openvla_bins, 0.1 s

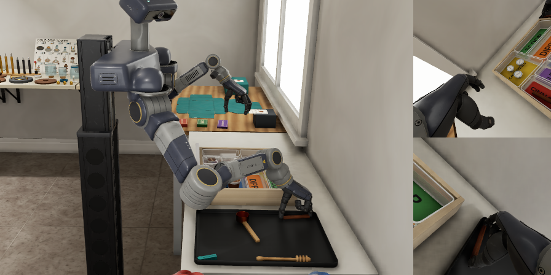R 296 254 1524, -2 94 33, 99 -3 15, 58, tips 15 -4 125, 15 96 126, 6 44 68, -10 40 61, -21 40 55. L 130 -119 2022, -2 94 33, -97 -10 22, 70, tips 15 -4 124, 24 -89 126, 6 -89 125, -10 -40 66, -21 -39 60. Base. Camera 1531, 2 -94 -33

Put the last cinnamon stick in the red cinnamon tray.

128 124 127 128 128 128 117 128 128 128 128 128 128 128 128 128 128 128 128 128 128 128 128 128 128 128 128 128 188 128 128 128 128 128 128 128 128 128 128 128 128 128 128 128 128 128 128
